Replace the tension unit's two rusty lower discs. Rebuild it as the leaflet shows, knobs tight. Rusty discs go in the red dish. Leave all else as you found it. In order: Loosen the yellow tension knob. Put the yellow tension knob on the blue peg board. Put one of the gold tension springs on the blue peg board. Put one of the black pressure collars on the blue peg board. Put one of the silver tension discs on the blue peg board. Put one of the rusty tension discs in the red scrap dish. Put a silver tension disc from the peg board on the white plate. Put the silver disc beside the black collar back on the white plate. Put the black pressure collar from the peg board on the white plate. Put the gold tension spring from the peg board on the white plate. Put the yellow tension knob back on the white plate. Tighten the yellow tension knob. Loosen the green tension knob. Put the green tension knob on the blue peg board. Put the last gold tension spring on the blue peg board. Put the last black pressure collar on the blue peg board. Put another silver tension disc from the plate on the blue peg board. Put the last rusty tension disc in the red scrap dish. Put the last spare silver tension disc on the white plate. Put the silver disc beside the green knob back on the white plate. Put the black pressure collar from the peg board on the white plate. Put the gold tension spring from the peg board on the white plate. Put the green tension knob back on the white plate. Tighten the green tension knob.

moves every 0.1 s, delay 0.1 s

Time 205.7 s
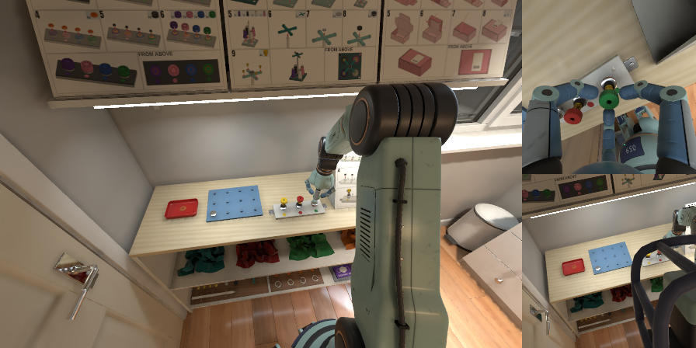C541 R559647380500600499547499412033t500475633i521512632m479512633e547528315 E475542

R500500500500540500500
R500500500500519500500
hold
hold
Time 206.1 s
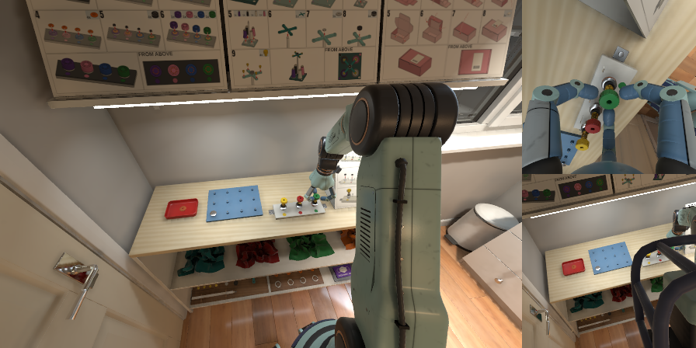C541 R559647380500600499502499400033t500475633i521512632m479512633e547528315 E475542

hold
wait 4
Rt500506500i496497500m504498500
hold
Ri496497500m504498500
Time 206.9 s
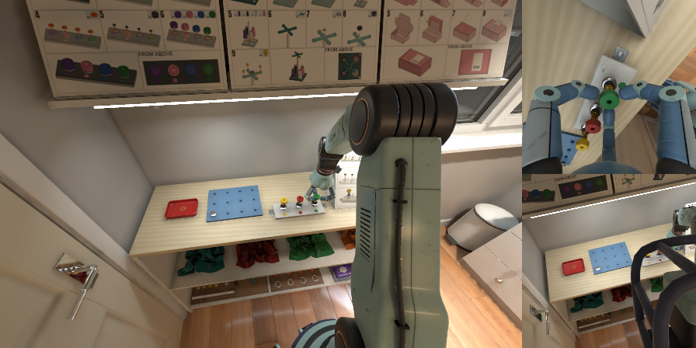C541 R559647380500600499503499400026t500480633i518510633m482511633e547528315 E475542

Rt500504500i496498500m504497500
Rt500499499i499500499m501499499
Rt500501498i496498497m504498497
R500501500t500503497i494496496m506497496
hold
R500500500500488500500i495497497
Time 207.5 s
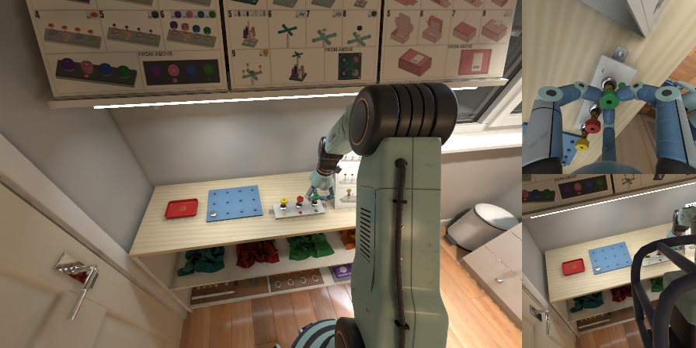C541 R559648380500600499503499400023t500481632i517509632m483510632e547529315 E475542

R500500500500468500500
R500500501500454500500
R500500501500449500500
R500500500501447500500m506497497
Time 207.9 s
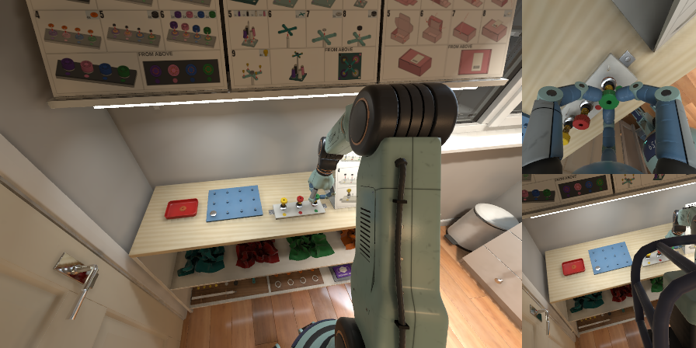C541 R559648380500600499542499409022t500481632i516509632m483509632e547529315 E475542

R500500500501448500500
R500500500500448500500
R500500500500448500500
R500500500500448500500
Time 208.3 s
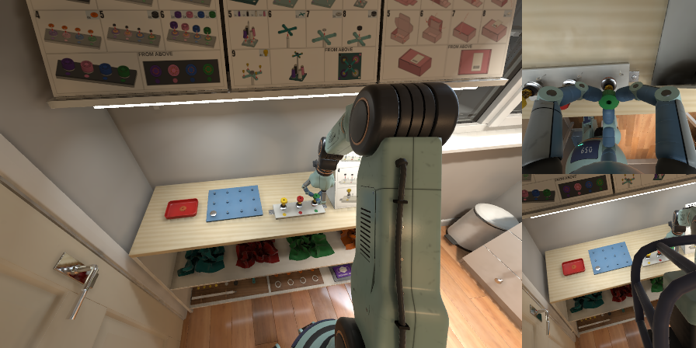C541 R559648380500600500594500465022t500481632i516509632m483509632e547528315 E475542

R500500500500449500500
R500500500500448499500
R500500500500448499500
R500500500500447500500
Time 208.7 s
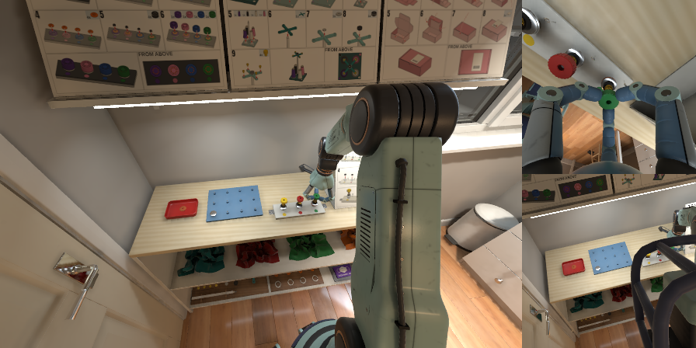C541 R559648380500600500587500549022t500481632i516509632m483509632e547528315 E475542

R500500500499448500500
R500500500500448500500
R500500500500448500500
R500500500500448500500
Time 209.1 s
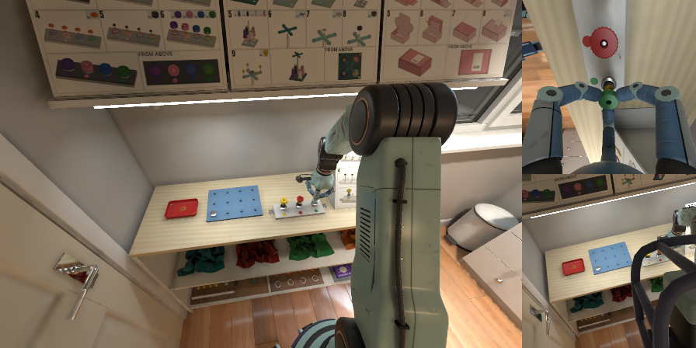C541 R559648380500600500535500594022t500481632i516509632m483509632e547528315 E475542

R500500500500448500500
R500500500500449500500
R500500500500448499500
R500500500500448499500
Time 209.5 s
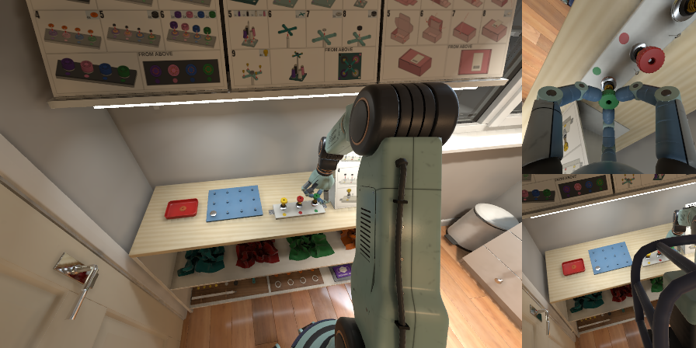C541 R559647380500600500460500592022t500481632i516509632m483509632e547528315 E475542

R500500500500448500500
R500500500500460500500
R500500500500480500500
hold
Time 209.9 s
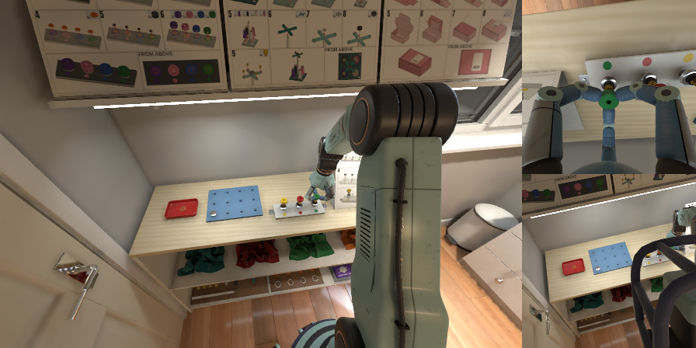C541 R559647380500600500409500542022t500481632i517509632m484509632e547528315 E475542

hold
R500495500
R500488500
R497482500t500502499i496497497m505497497
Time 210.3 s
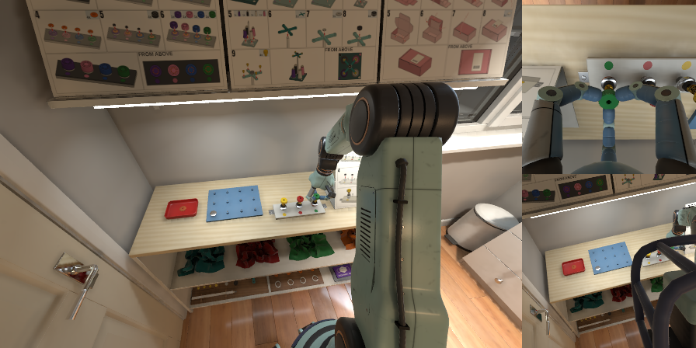C541 R559647380500600500408500539022t500481632i517509632m484509632e547528314 E475542

R491480500
R480487499i496497498
R468494498
R457498497m504498497
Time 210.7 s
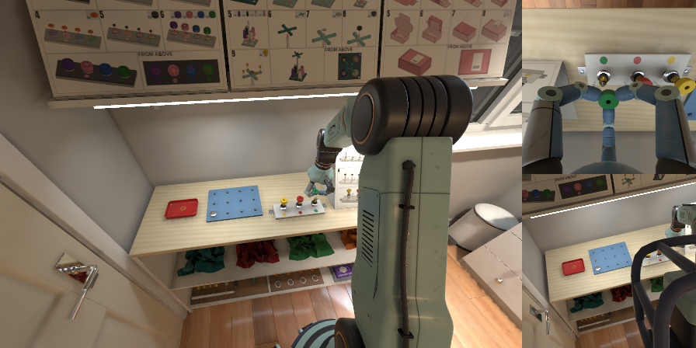C541 R554640380500600500408500539022t500480632i517508631m484509632e545525311 E475542

R449499497
R446500496
R445500496
R444500496
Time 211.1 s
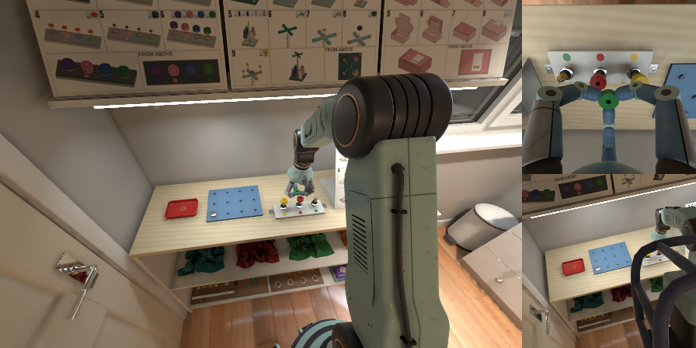C541 R531639379501600500408501539022t500480632i517508632m484509631e535525309 E475542

R445500497
R446502497
R449505496
R457514497m503497498
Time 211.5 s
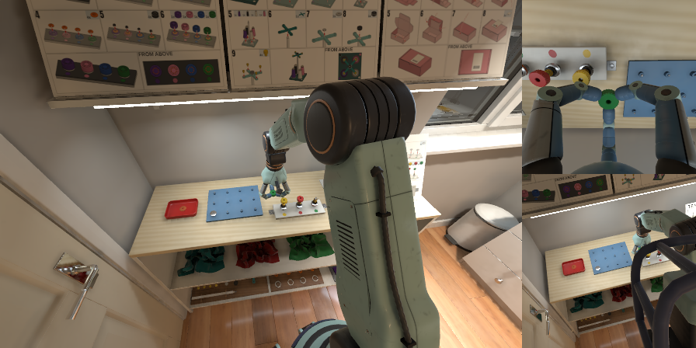C541 R509639378501600500408501539022t500480632i517508632m484509631e528526310 E475542

R466524498
R479529499
R490528499
R497521500
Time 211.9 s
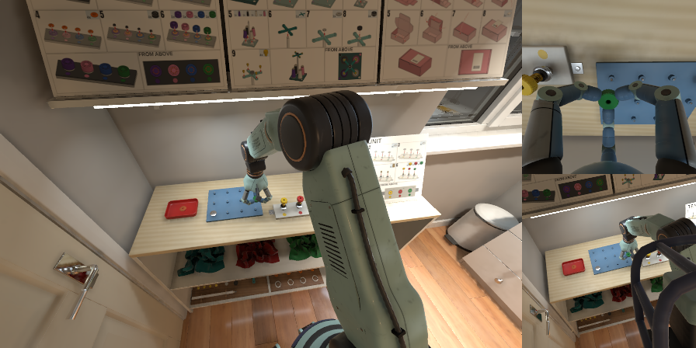C541 R494650377501600500408501539022t500480632i517508632m484509631e519533315 E475542

R500513500
R500506500
R500502500
hold
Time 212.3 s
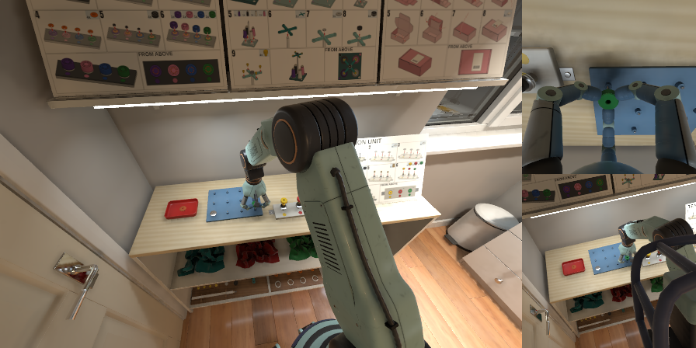C541 R494655377500600500408500539022t500480632i517508632m484508631e519535316 E475542

hold
hold
R501503499
R502507498
R501508498
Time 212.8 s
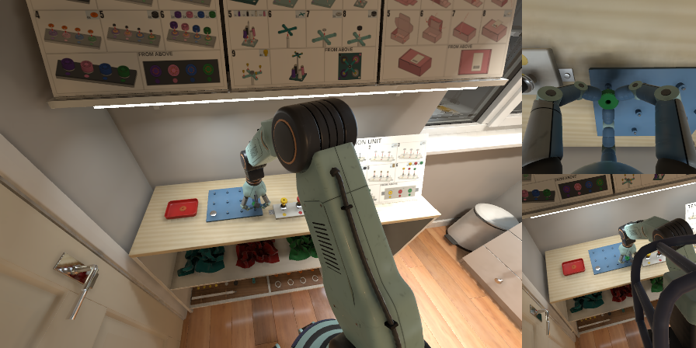C541 R494656377500600500408500539022t500480632i517508632m484508631e519535317 E475542

R500507499
R500506499
R500504500
R500502500i495498497m503498499
